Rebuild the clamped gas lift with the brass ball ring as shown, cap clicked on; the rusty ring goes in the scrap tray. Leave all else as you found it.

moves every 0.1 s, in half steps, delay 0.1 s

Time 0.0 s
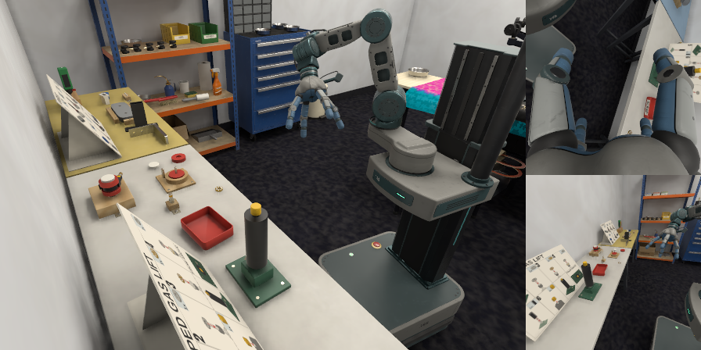C534 R543608490510574433405486471161t500407658i593500658m500593658r407500658e593540533

hold
R500494500
R500482500e500482500
R500466500e500464500
R500454500e500456500
R500448500e500458500
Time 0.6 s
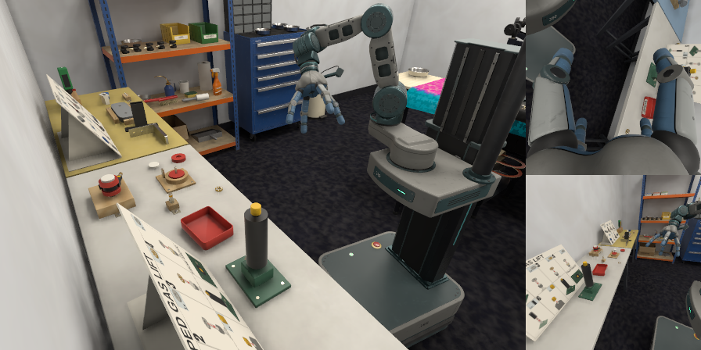C534 R543601490510574433405486471161t500407658i593500658m500593658r407500658e593534533

R500452500e500458500
R500456500e498458499
R500460500e498458499
R500464500e500458500
R500472500e501460503
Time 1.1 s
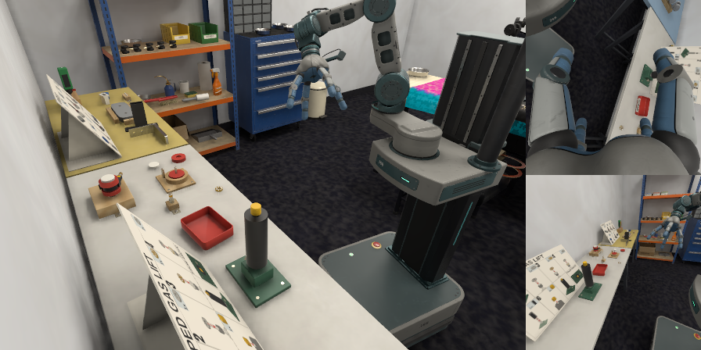C534 R543589490510574433405486471161t500407658i593500658m500593658r407500658e592522533

R500486500e501476503
hold
hold
hold
hold
B501500501
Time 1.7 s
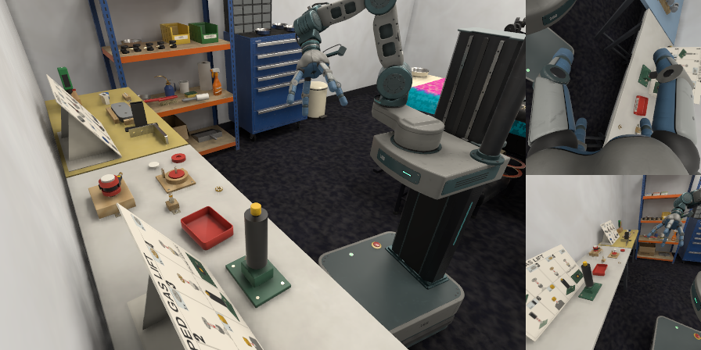C534 R543587490510574433405486471161t500407658i593500658m500593658r407500658e593519533

B510500505
B525500512
B538501520
B545501524
R499500497 B544501522
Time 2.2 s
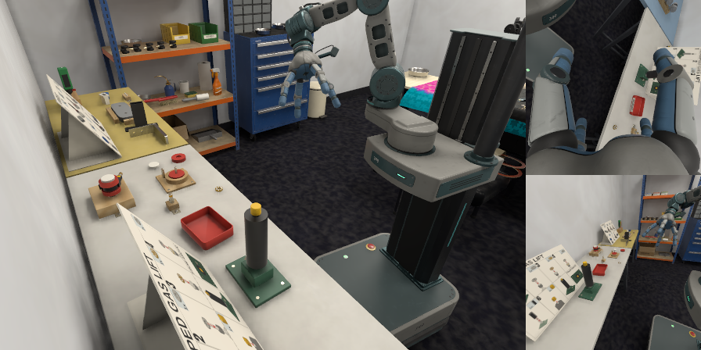C534 R532587480513574434407486467161t500407658i593500658m500593658r407500658e577519524

B534501516
B519500509
hold
hold
hold
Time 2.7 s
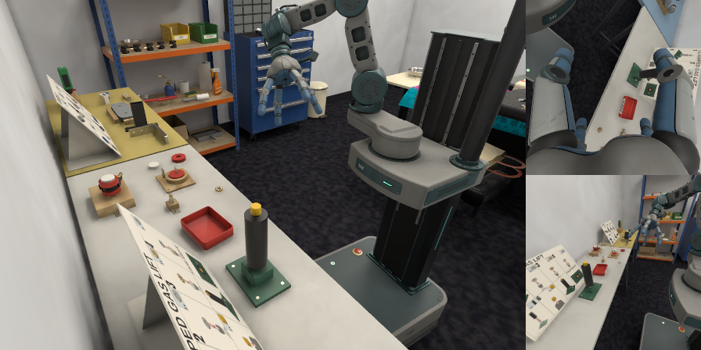C534 R521587471516574434408486463161t500407658i593500658m500593658r407500658e567519518

hold
R495500479508504498500t500507500i493500500m500493500r507500500
R492498459517510493500t500512500i488500500m500488500r512500500
R489498437524516490500t500511500i489500500m500489500
R485496426526520489500t500511499i489500499m500489499r511500499
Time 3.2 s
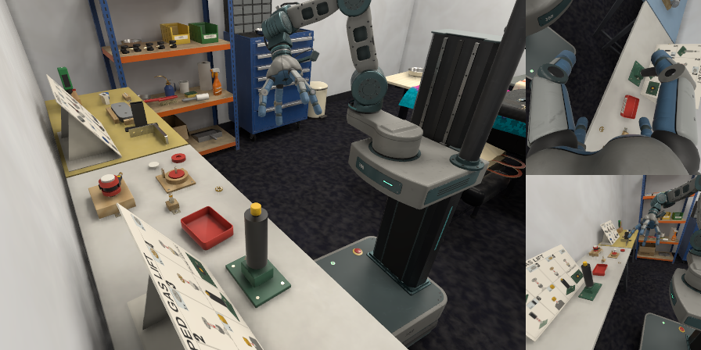C534 R519587463515580442405495468147t500418658i583500658m500583658r417500658e567518512

R486496422527522492500t500511500i489500500m500489500r511500500
R485496419528524495500t500511500i489500500m500489500r511500500
R484498416527526496500t500512500i489500500m500488500r512500500
R482498415526528498500t500512500i489500500m500489500r511500500
R483496414523530499500t500511500i489500500m500489500r511500500
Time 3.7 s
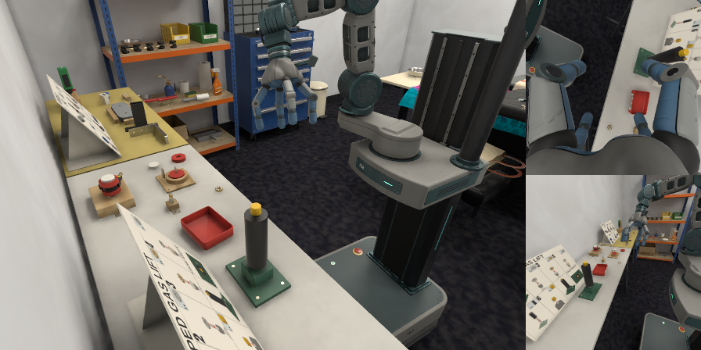C534 R515587444510591459401506488117t500433658i569500658m500569658r431500658e565516500

R484496412520530502500t500512500i489500500m500489500r511500500
R485498410516532504500t500512500i489500500m500489500r511500500
R483498409515534506500t500512500i489500500m500489500r512500500
R482498411513536505500t500512500i488500500m500488500r512500500
R482500411511536506500t500512500i488500500m500488500r512500500
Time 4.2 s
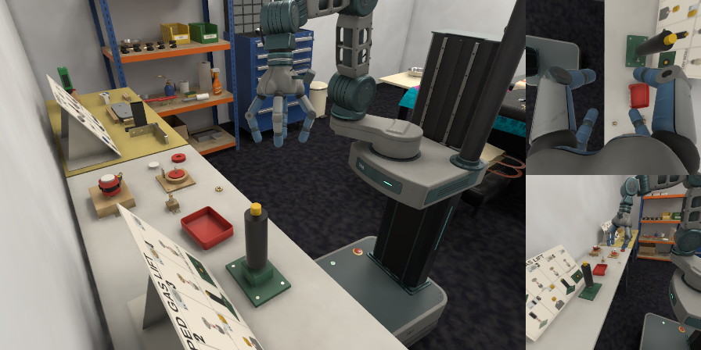C534 R510587420500597474402505520083t500451658i553500658m500553658r447500658e559516485

R482500411506536506500t500512500i487500500m500487500r512500500
R482500411503536506500t500513500i487500500m500487500r513500500
R481500410502538505500t500513500i487500500m500487500r513500500
R481500413500536504500t500506500i487500500m500487500r513500500
R485500428498530504500t500505500i492500500m500494500r508500500e483514443
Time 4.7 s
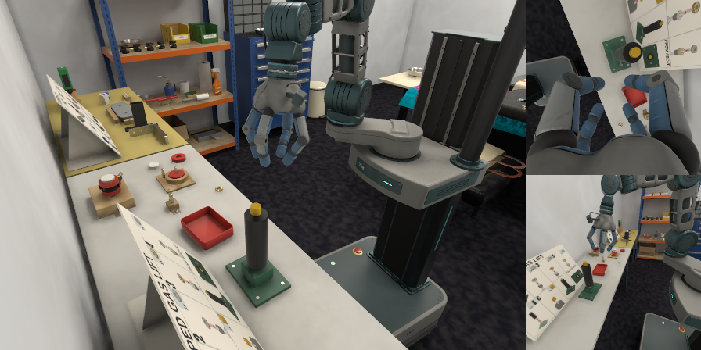C534 R505587396489598481415501552045t500471658i535500658m500535658r465500658e553518466

R489500449498522504500i494500500m500494500r506500500
R493500476498512504500t500505499i494500498m500494498r505500498
Rt500512495i483500493m500482493r517500493
Rt500501500i498500500m500498500r502500500
Rt500497501
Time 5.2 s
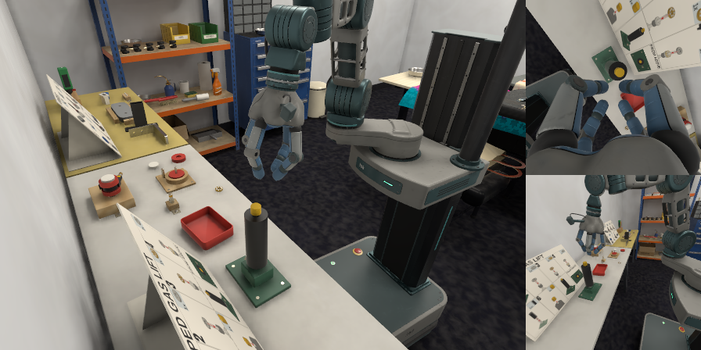C534 R503587387485597482423500563021t500480655i520500655m500520655r480500655e551520460

hold
hold
R491510491502506496500
R484520480507512492500
R478530470511518488500
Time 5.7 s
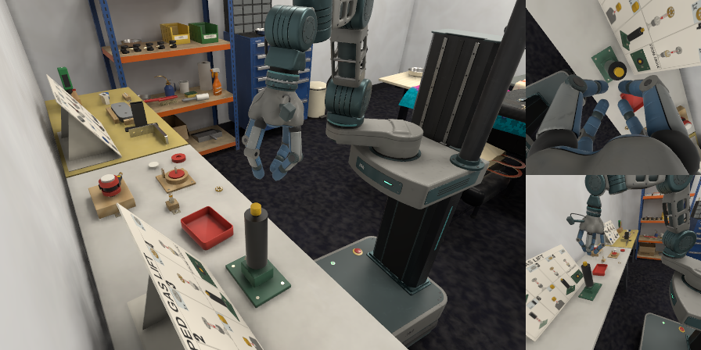C534 R502589385487598484425501567032t500475657i525500658m500525658r475500657e549521456

R479534468515522485500
R481538472515524485500
R484540475514524487500
R488540484511520488500
R493540492507512492500
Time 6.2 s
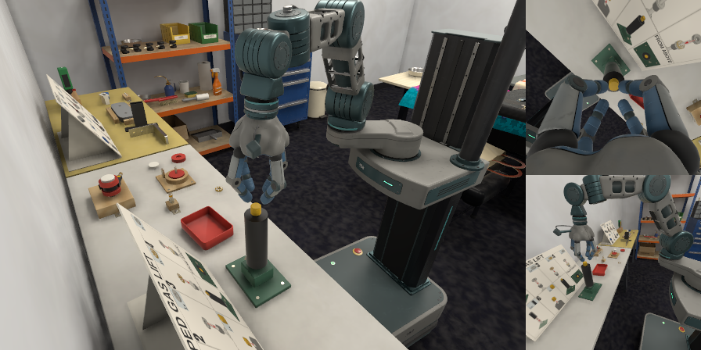C534 R497599379499600499441500581032t500475657i525500658m500525658r475500658e540530439

R497534496504506497500
R500526500
R500514500
hold
hold
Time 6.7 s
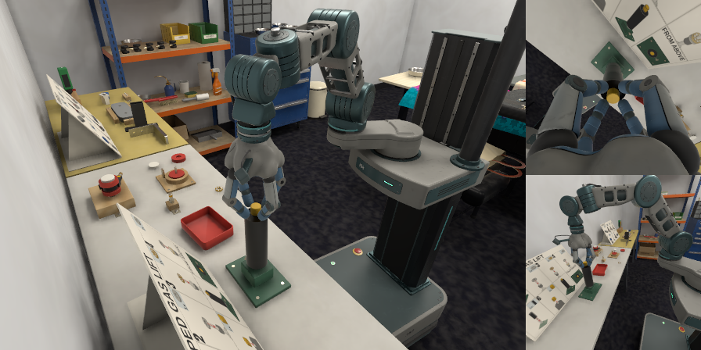C534 R497605378500600500443500582032t500475657i525500658m500525658r475500658e538531437

hold
Rt500505500i495500500m500495500r505500500
R500500500
Rt500505500i495500500m500495500r505500500
Rt500505500i495500500m500495500r505500500
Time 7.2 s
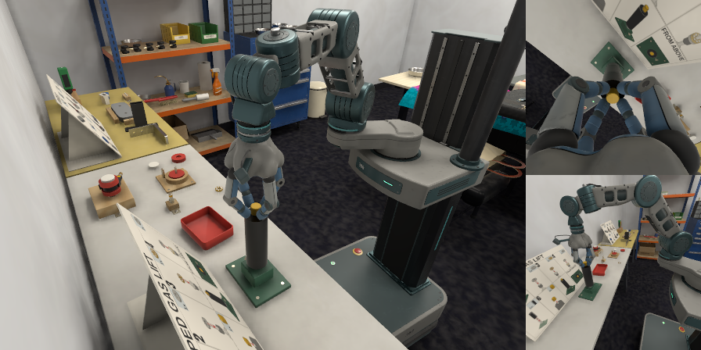C534 R497605378500600500443500582023t500479657i521500658m500521658r479500658e538531437

Rt500505500i495500500m500495500r505500500
Rt500499500i495500500m500495500r501500500
Rt500506497i491500496m500492496r509500496
Rt500517490i476500485m500476485r525500485
Rt500522487i469500479m500470479r532500479
Rt500521488i471500480m500471481
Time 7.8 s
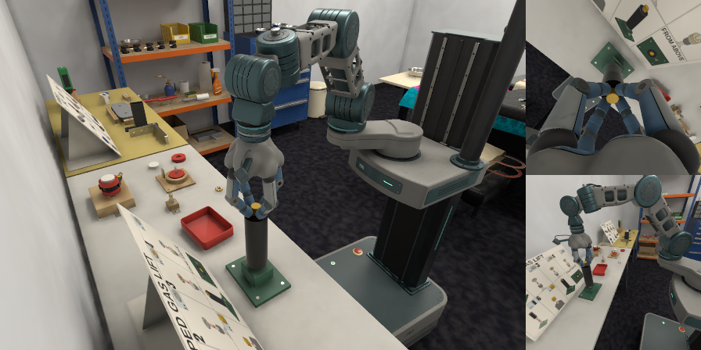C534 R497605378500600500443500582016t500482657i517500657m500517657r482500658e538531437

Ri472500481
R500490500t500520489m500472482
R500480500
R502470501t500521488i471500480m500470480r533500478
R502470501t500520489i473500482m500472482r531500480
R506464497
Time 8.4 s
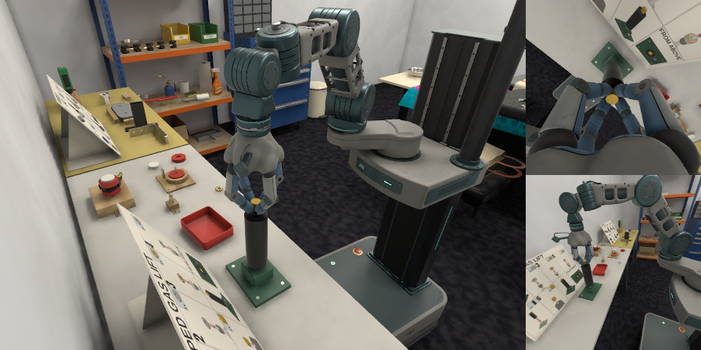C534 R497600378500600500443500582015t500482657i516500657m500516657r482500657e539530437

R517458493i473499482r531499480
R547466485
R576482473
R592492468
R591500470
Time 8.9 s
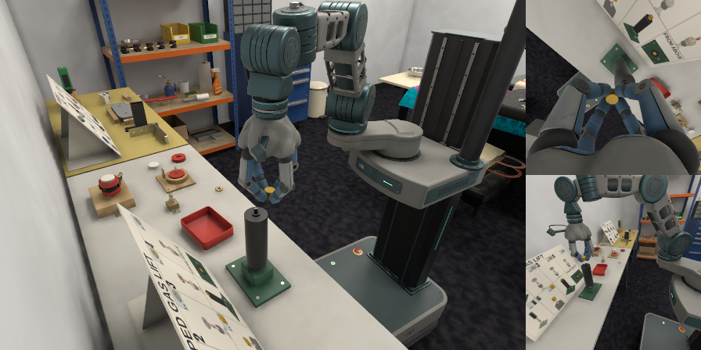C534 R511593373499600500443500582015t500482657i516500657m500516657r482500658e546526436

R575518475
R559542480i473499482m499473482r531499479e515508494
R542572486i473499482m499473482r531499479
R527594492t500521488i471499480m499471480r533499477
R517606493t500524486i467499477m499467477r537499474
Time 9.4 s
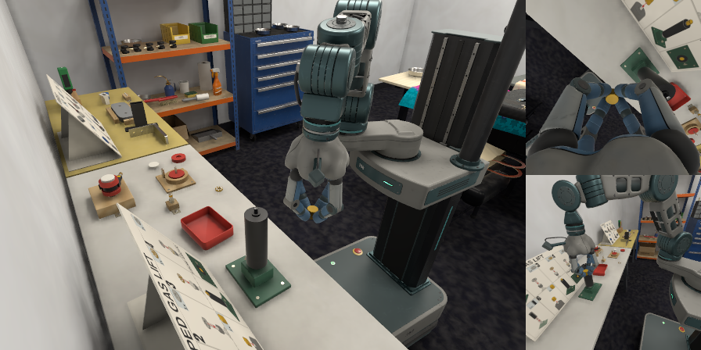C534 R526604368499600501443499582015t500482657i516500657m500516657r482500657e551528434

R511610497t500526484i464499473m499464473r540499470
R504610500498500499500t500527482i463499471m499463471r541499468
R502612501i463499471m499463471r541499468
R500612500t500527483i463499472m499463472r541499468
R500608500i463499472m498463472r541499468
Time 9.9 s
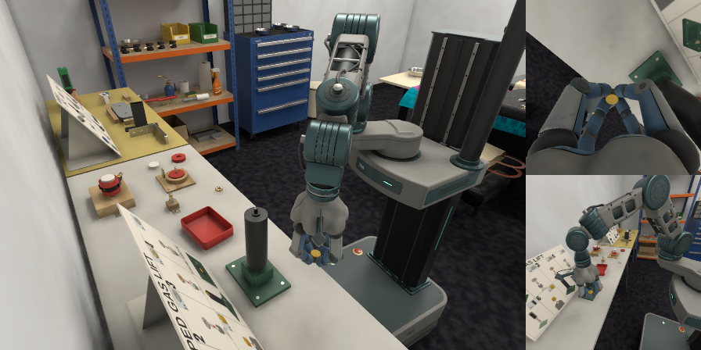C534 R528637367500600501443499582015t500482656i515500656m500516656r482500657e548536426

R499590502i463499472m498463472r541499468e488544475
R497570501i463498472m498463472r541498468
R497548501i463498472m498463472r541498468
R500532500i463498472m498463472r541498468
R500516500t499525485i466498475m498466475r539498471
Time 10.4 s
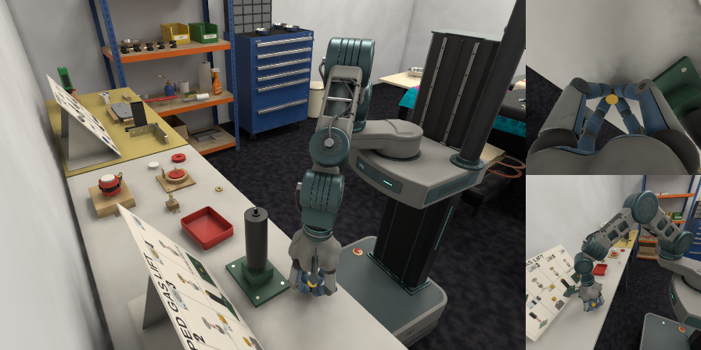C534 R528655367500600500443500582015t500482656i515500656m500516656r482500657e546544421

Rt499520489i473498482m498473482r532498478
Rt499519490i473498483m498473483r531498480
Rt499522487i470498479m498470479r535498475
Rt500518490i475498484m498475484r529498481
R500500500t500506497i491499496m499491496r511499495
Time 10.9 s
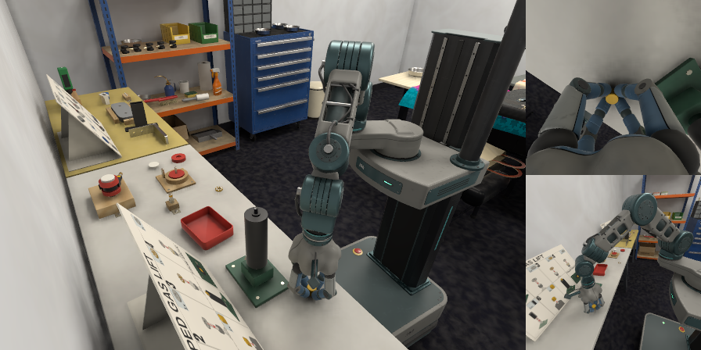C534 R528655367500600500443500582015t500482657i516500657m500516657r482500657e546545420

Rt500499500i501500500m500501500r499500500
R500498500t500497500i503500500m500503500r497500500
R500496500t500495500i504500500m500505500r495500500
R500484500t500492500i510500500m500510500r492500500
R500468500r493500500
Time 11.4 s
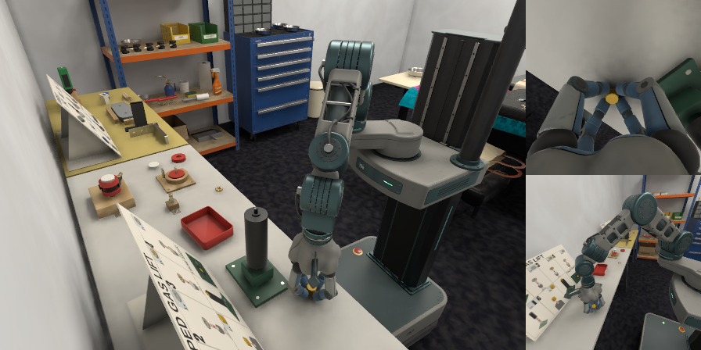C534 R528654367500600500443500582027t500476657i521500657m500522657r476500658e546544421

R500446500t500497500i506500500m500506500r496500500
R500432500m500502500
R500438500
R500454500
R500474500
